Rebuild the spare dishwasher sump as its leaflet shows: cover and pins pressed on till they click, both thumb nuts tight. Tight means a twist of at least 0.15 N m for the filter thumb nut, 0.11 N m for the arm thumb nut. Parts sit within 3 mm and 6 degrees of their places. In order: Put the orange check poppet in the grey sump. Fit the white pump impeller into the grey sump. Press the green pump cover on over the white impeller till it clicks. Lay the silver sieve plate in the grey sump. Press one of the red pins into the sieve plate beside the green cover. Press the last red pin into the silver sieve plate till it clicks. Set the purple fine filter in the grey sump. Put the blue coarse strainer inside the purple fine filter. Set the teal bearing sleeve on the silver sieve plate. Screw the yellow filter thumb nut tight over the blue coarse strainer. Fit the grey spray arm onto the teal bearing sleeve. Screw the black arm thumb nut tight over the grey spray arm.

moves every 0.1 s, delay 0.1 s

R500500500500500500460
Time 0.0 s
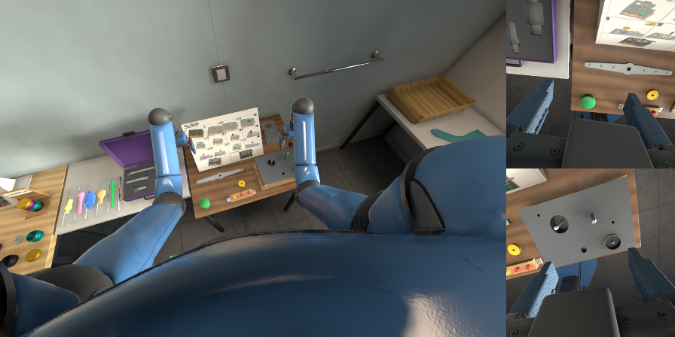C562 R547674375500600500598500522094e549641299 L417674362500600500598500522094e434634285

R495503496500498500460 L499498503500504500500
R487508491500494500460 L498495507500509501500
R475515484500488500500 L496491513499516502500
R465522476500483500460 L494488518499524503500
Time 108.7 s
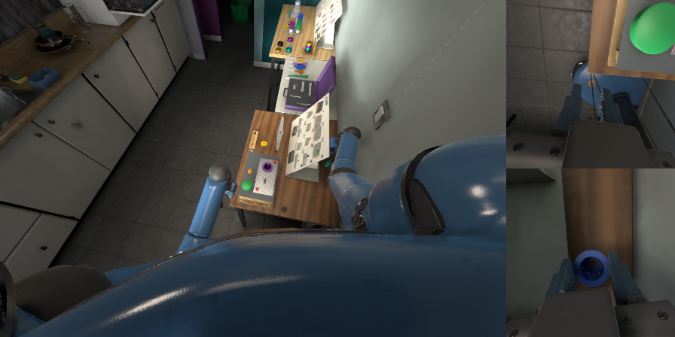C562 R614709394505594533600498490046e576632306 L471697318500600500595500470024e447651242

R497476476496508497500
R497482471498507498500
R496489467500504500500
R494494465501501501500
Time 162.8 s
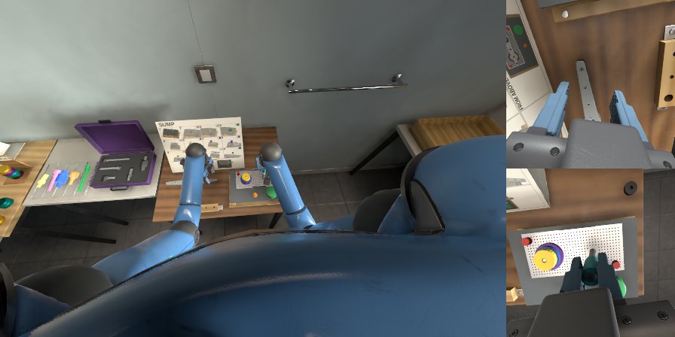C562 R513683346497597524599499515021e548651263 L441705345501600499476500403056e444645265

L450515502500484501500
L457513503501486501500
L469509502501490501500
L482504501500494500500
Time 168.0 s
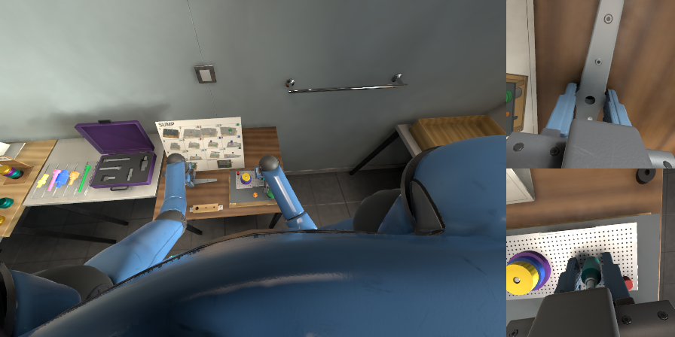C562 R513703346497597524599500515031e549651259 L414725347500600500507500400038e434641273

R500480500
R500473499
R501470499500499500500 L500499500
R503471499499493500500 L502493500
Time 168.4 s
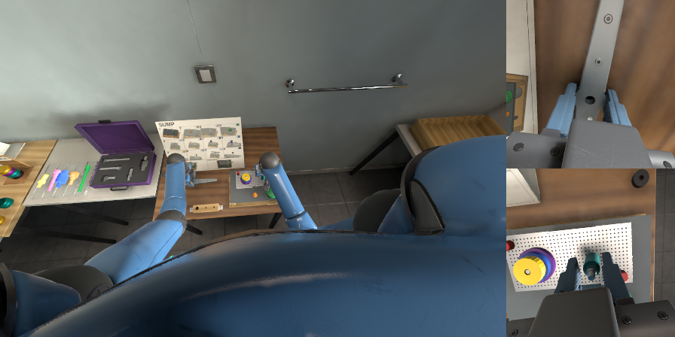C562 R513695345497597525599500515031e549651259 L414725347500600500507500400038e434641273

R506475500497487500500 L505485500500500499500
R512480502496478500500 L513476499500500498500
R518485505495470500500 L523469498500500497500
R520492510496467499500 L532462497500500496500
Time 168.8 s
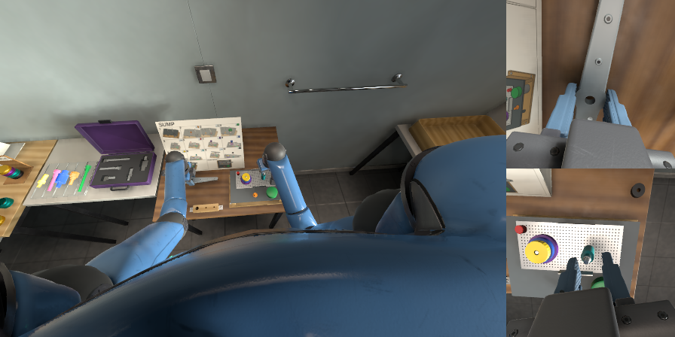C562 R516684346492598520594501535031e548651263 L417718347502600500507500400038e436643271

R521499513497466498500 L538460497500500495500
R521505515497466497500 L543463498500500496500
R520508517498466497500 L547468498
R520510519499466497500 L550472498499500499500
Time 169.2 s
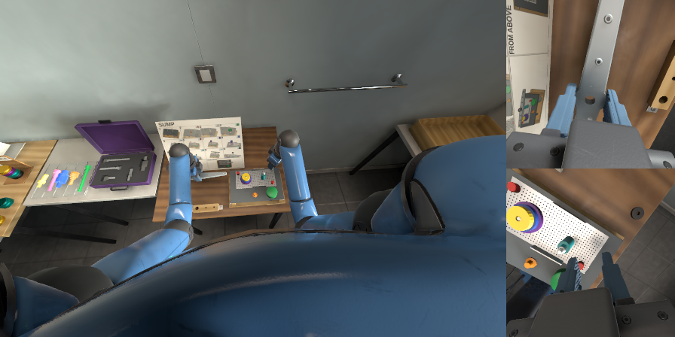C562 R525683351487599508564502577031e547650272 L433701346507600501507501400038e440645266

R522511519499466497500 L552476498
R522512519500466497500 L553478498
R522512520500466497500 L554480499
R522513520501466496500 L555482499499500500500
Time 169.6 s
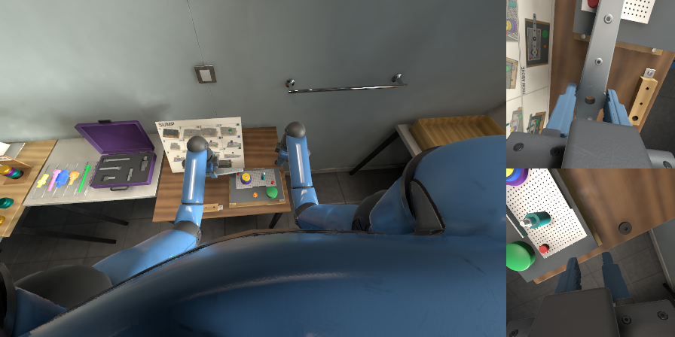C562 R535688360488599500517502599031e548648282 L456690344507600501507500400038e447645265

R521513521502466497500 L555484499
R521513521502466497500 L555486499
R522513521502466497500 L556490498499500501500
R522513521502466497500 L556494499500500502500
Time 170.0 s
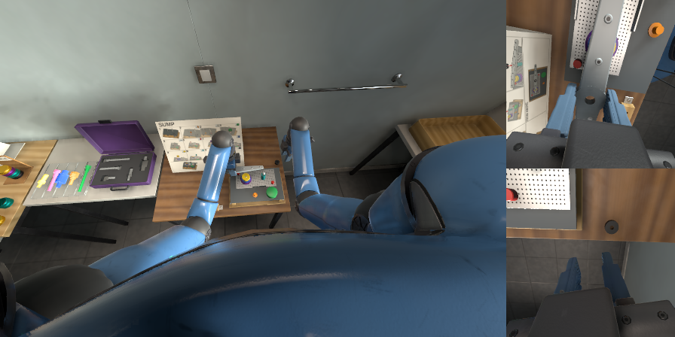C562 R545694369494600497465501594031e549644291 L480683344507600500507499400038e455643269

R522513522503466498500 L555499500500500502500
R520512521503467498500 L551506501500500503500
R518511519503470498500 L545511502501500503500
R513508514502478499500 L531511502501500502500
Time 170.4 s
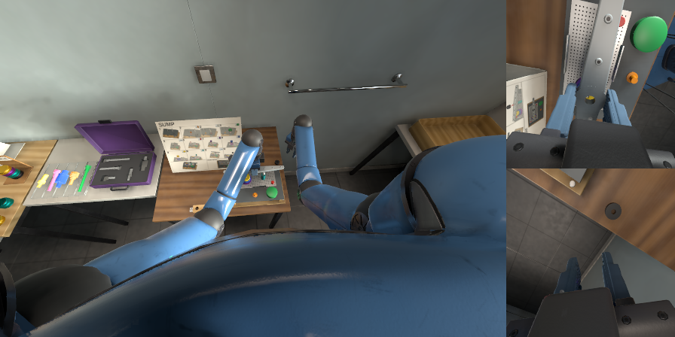C562 R554700378499600498423500564031e552640300 L504683344502600499507499400038e466638275

R508505508502487500500 L517508501
R503502503501494500500 L507504500500500500500
R500499501 L501500500
hold
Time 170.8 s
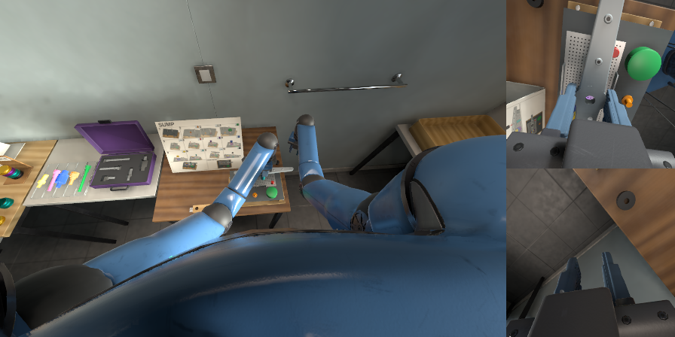C562 R558703383499600500411500545031e553638303 L514687344500600500507500400038e471635277

hold
hold
hold
L500501499
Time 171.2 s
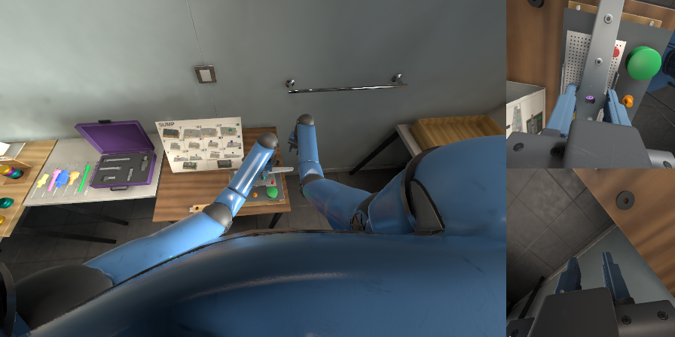C562 R558703383500600500411500545031e553638304 L514687344500600500507500400038e472635277

L501503499
L501505499
L500505500
L500505500
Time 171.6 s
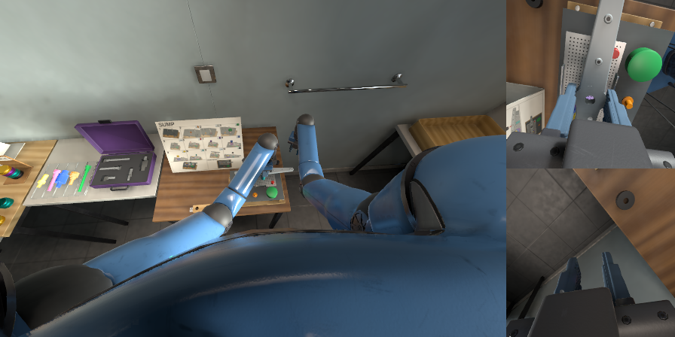C562 R558703383500600500411500545031e553638304 L514688344500600500507500400038e472636277

L500505500
L500505500
L500505500
L500505500
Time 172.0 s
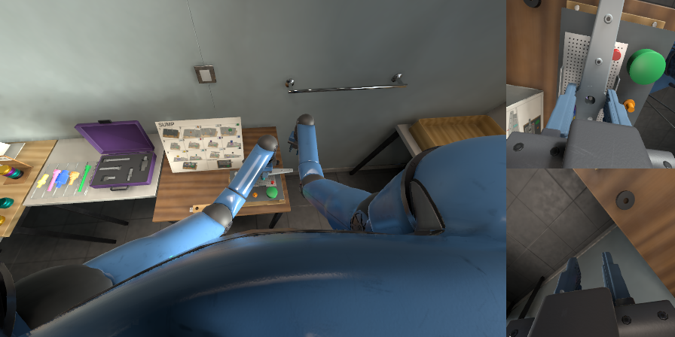C562 R558703383500600500411500545031e553638303 L514691344500600500507500400038e472636277

L500505500
L500505499
L500505500
L500505500
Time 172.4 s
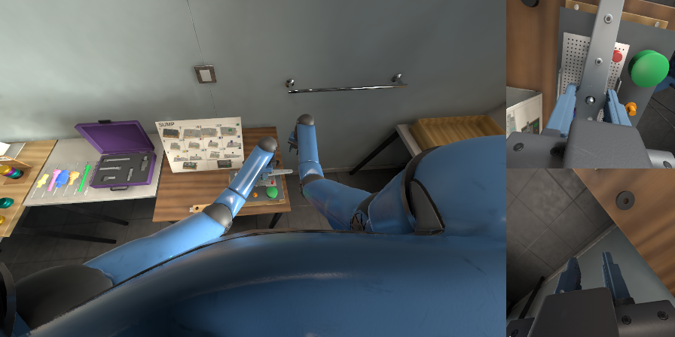C562 R558703383500600500411500545031e553638304 L514693344500600500507500400038e472636277

L500505500
L500503500
L500501500
hold
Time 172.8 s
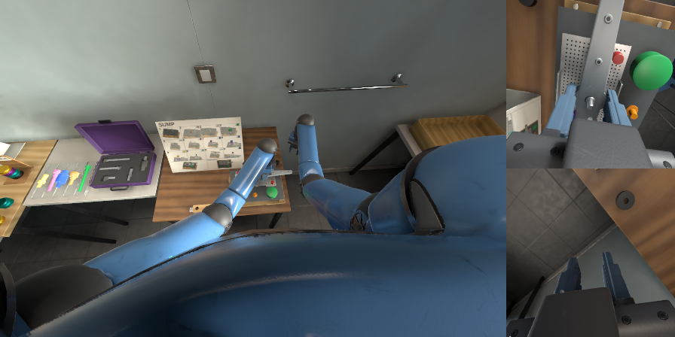C562 R558703383500600500411500545031e553638304 L514695344500600500507500400038e472636277

hold
R500500500500500500513 L500501500500500500511
hold
hold
hold
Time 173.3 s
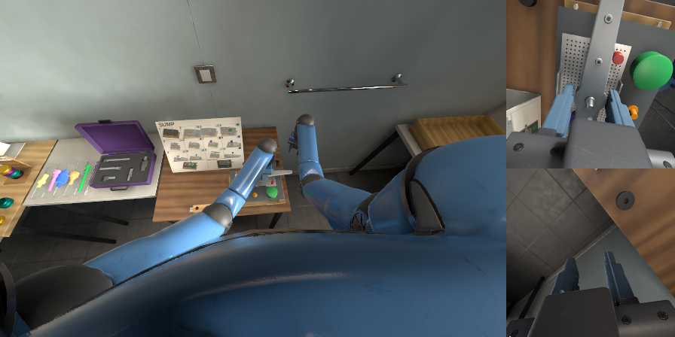C562 R558703383500600500411500545043e553638304 L514695344500600500507500400049e472636277

hold
hold
L500495499
L500486499
L496481499
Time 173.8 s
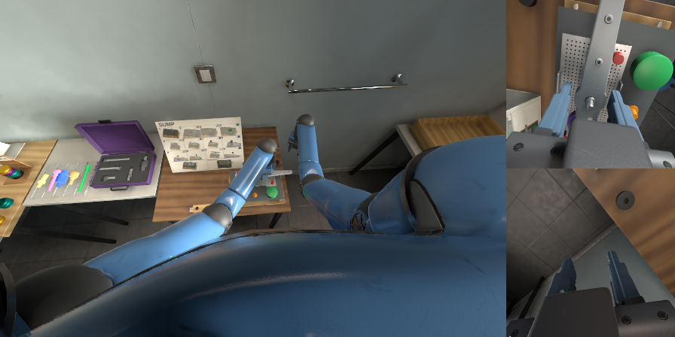C562 R558703383500600500411500545044e553638303 L514695344500600500507500400049e472636277

L488482499
L475485497
L459486493
R496502499 L449489490
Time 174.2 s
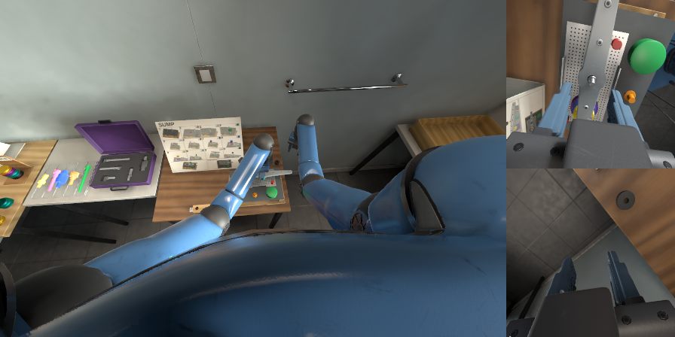C562 R558703383500600500411500545044e553638303 L508687344500600500507500400049e468638275

R489506497 L445494488
R479512495 L443498487
R470517493 L443501487
R465520492 L443502488
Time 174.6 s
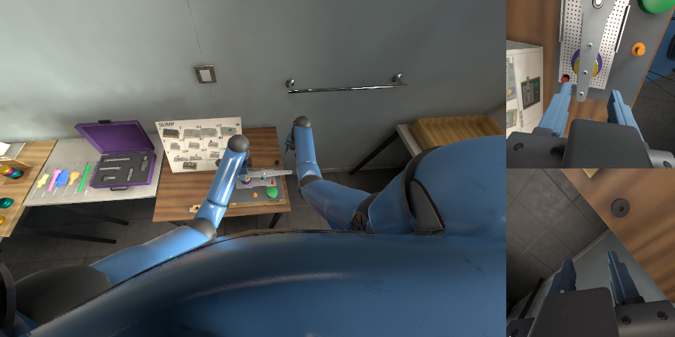C562 R553706382500600500411500545044e551639303 L485684339501600500507500400049e457644266

R466520492 L443503489
R473516493 L445504490
R482510496 L448503491
R490505498 L458502492
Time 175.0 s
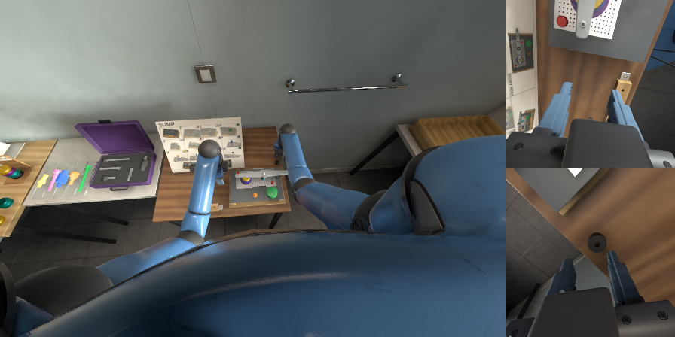C562 R539714379500600500411500545044e546640301 L460685334501600500507500400049e448648258

L473502494
L485501497
hold
hold
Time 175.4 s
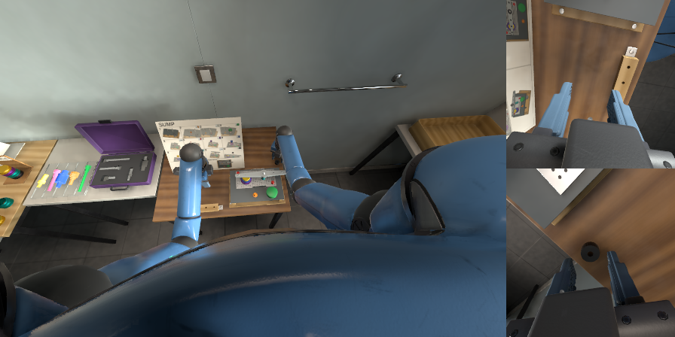C562 R537716378500600500411500545044e545640301 L446686332501600500507500400049e445649255

hold
hold
hold
hold
R499500500
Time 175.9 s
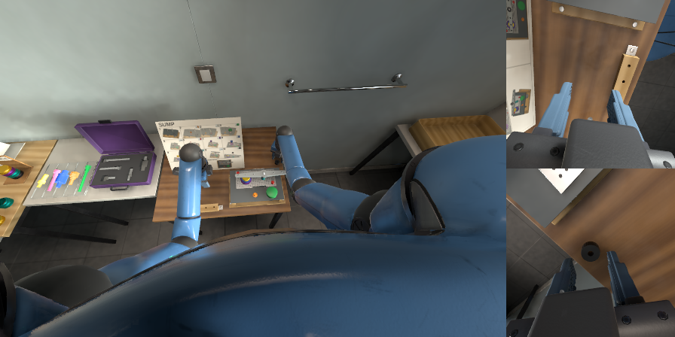C562 R537716378500600500411500545044e545640301 L446686331500600500507500400049e445649255

hold
hold
hold
R500509499
R500518499
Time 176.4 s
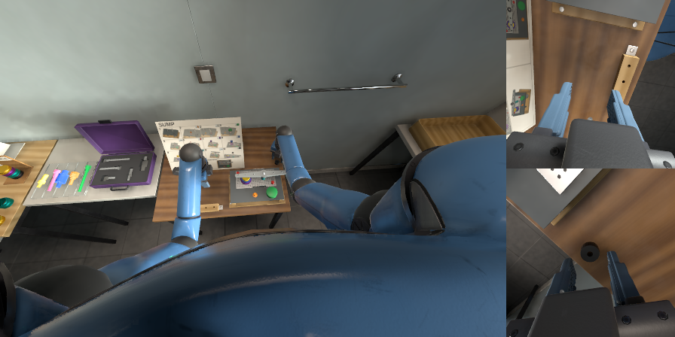C562 R536716378500600500411500545044e545640301 L446686332500600500507500400049e445649255

R500520499
R500517499
R500510500
hold
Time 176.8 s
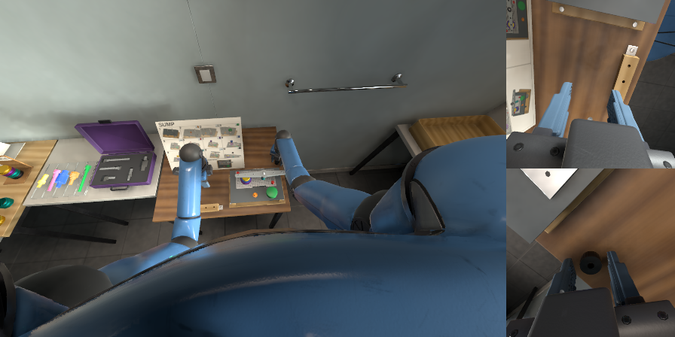C562 R536724378500600499411500545044e545639303 L446686331500600500507500400049e445649255

hold
hold
R500499499500500499460
R500500499500500500460
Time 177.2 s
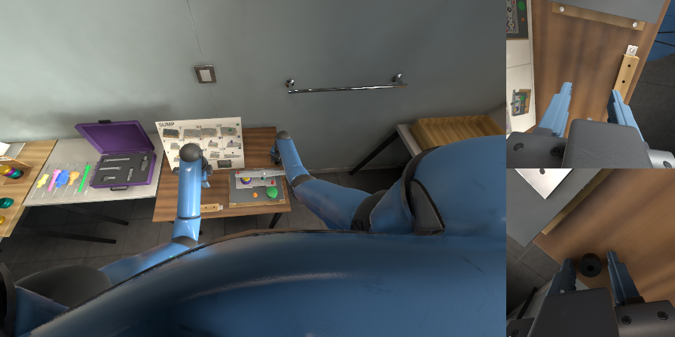C562 R536725378500600500411500545044e545638303 L446686332500600500507500400049e445649255

R500500500500499500460
R500500500500500500460
hold
R500499500500500500500
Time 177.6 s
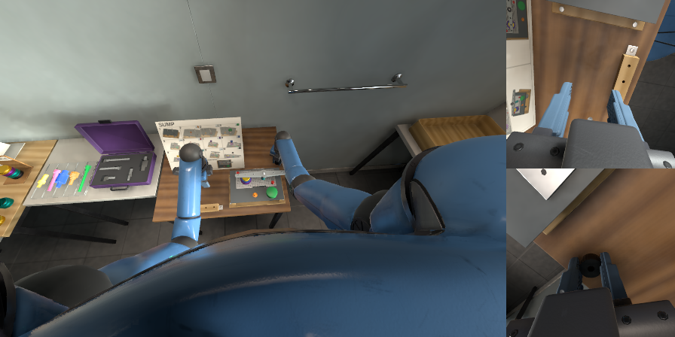C562 R536725378500600500410500545027e545638303 L446686331500600500507500400049e445649255

R500498500
R499492499500499500500
R497485497500498500500
R491474495501495500500
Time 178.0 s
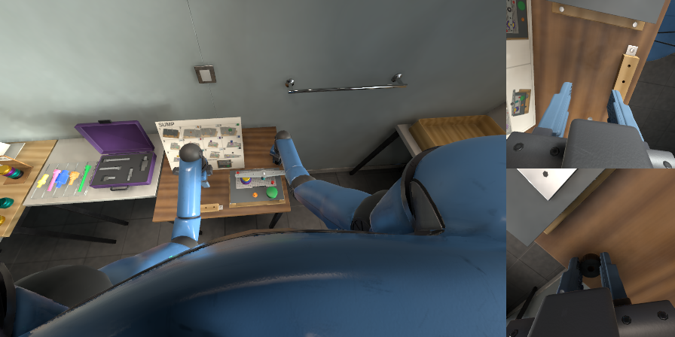C562 R536723378500600500410500544026e545639302 L446686331500600500507500400049e445649255

R486465490501491500500
R483457485500489500500
R481454480499488500500
R480455473499488500500
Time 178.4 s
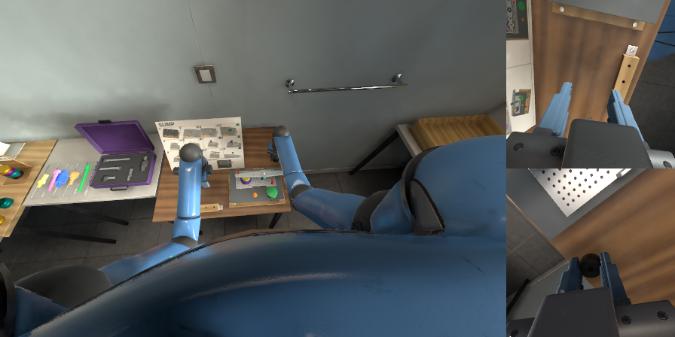C562 R531708374500600501406500533026e544643294 L446686331500600500507500400049e445649255

R480458467499488500500
R481463464498489500500
R481469463498489500500
R481482463499490500500
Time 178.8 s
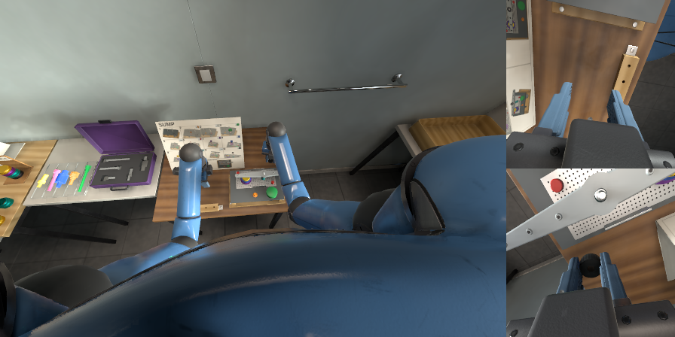C562 R522690360500600501401500516026e543647284 L446686332500600500507500400049e445649255

R482495466499491500500
R486503475499494500500
R491505485500497501500
R496504493
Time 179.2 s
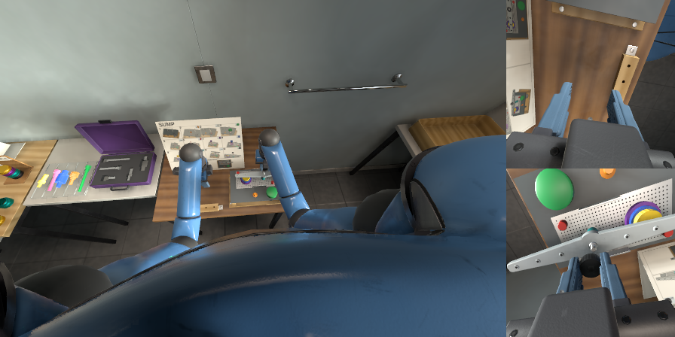C562 R515686346501600500400501503026e543649275 L446686332500600500507500400049e445649255

hold
hold
hold
R500501500
R500502500500500499500
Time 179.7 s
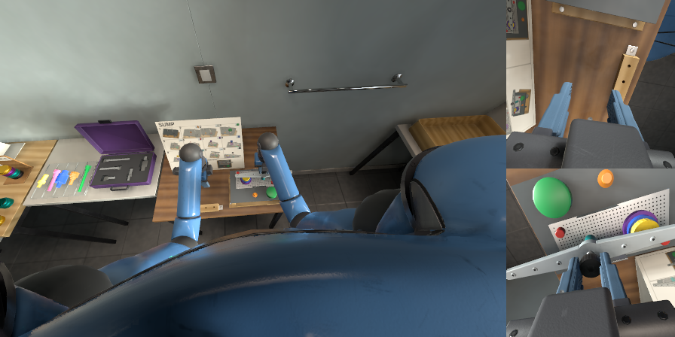C562 R514687344500600500400500502026e543649273 L446686331500600500507500400049e445649255

R500504500
R500504501
R500504500
R500504500
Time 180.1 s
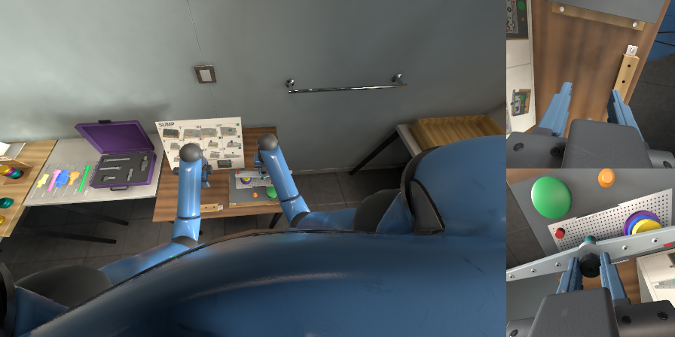C562 R514688344500600500400500502026e543649273 L446686332500600500507500400049e445649255

R500504500
R500505500
R500505500
hold
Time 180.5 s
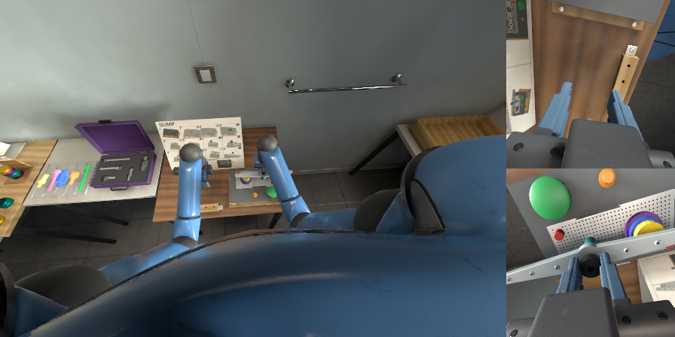C562 R514690345500600500400500502026e544650273 L446686332500600500507500400049e445649255

R500500501
hold
hold
R500500501500522500500
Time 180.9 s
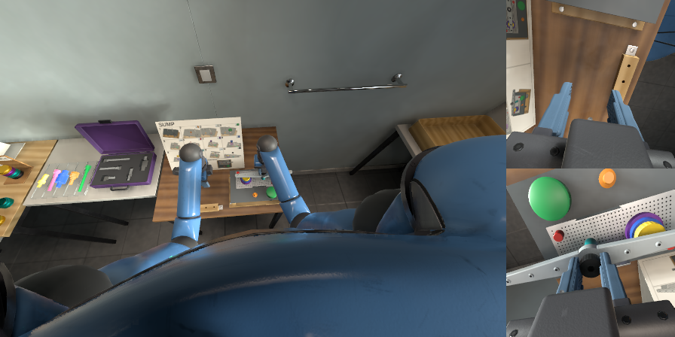C562 R514691344500600500400500502026e544650273 L446686332500600500507500400049e445649255

R500500501500544500500
R500500501500551500500
R500500501500552500500
R500500501500553499500
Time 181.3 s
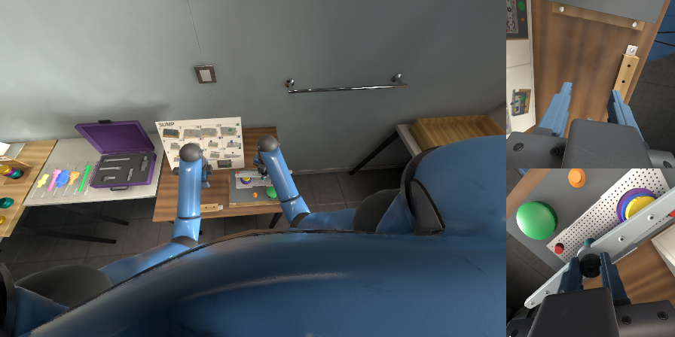C562 R514691344500600500414500551026e544649273 L446686332500600500507500400049e445649255

R500500501500553499500
R500500501500553500500
R500500501500553500500
R500500501500552499500
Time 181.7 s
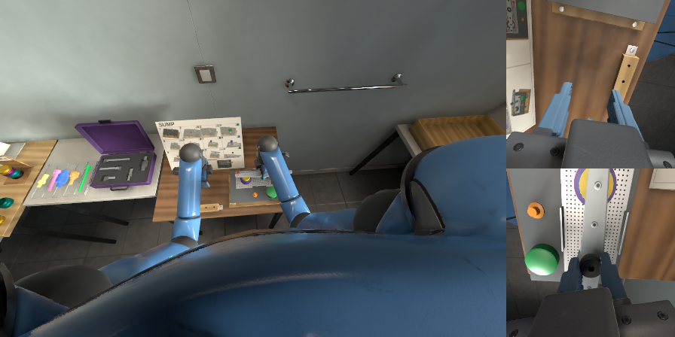C562 R514691344500600500477500597026e544650273 L446686332500600500507500400049e445649255

R500500501500552499500
R500500501500553500500
R500500501500553500500
R500500501500552499500
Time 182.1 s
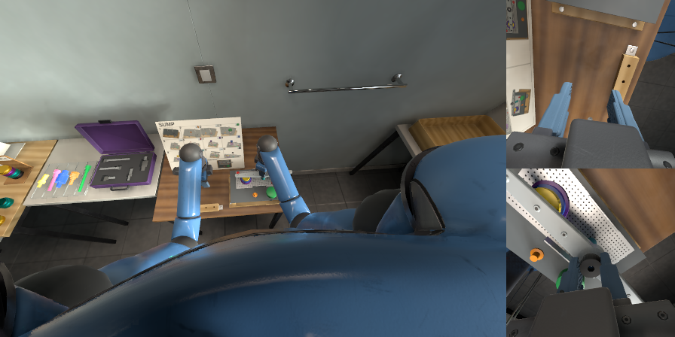C562 R514691344500600500554500584026e544650273 L446686332500600500507500400049e445649255

R500500501500552500500
R500500501500553500500
R500500501500553499500
R500500501500553499500
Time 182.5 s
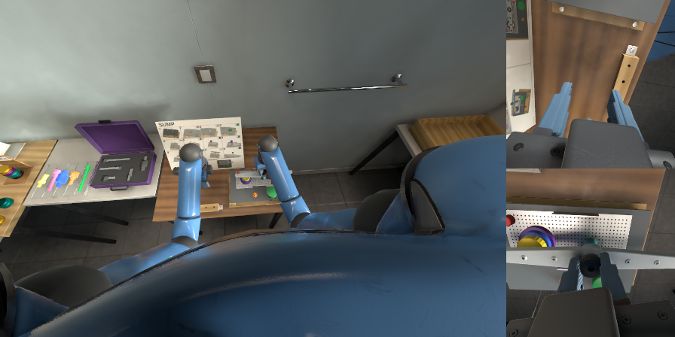C562 R514691344500600499598500520026e544650273 L446686332500600500507500400049e445649255

R500500501500553499500
R500500501500552499500
R500500501500552499500
R500500501500553499500
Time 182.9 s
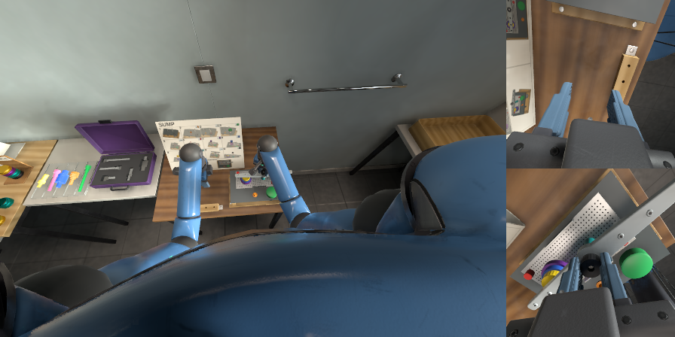C562 R514691344500600500583500444026e544650273 L446686332500600500507500400049e445649255

R500500501500553499500
R500500501500553500500
R500500501500552500500
R500500501500553499500
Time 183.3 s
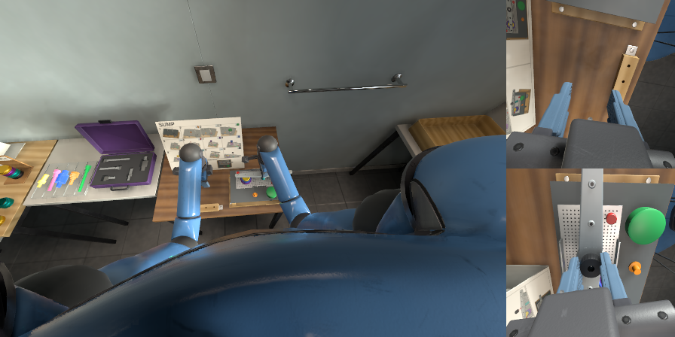C562 R514691344500600500518500402026e544650273 L446686332500600500507500400049e445649255

R500500501500553500500
R500500501500552500500
R500500501500549500500
R500500501500531500500
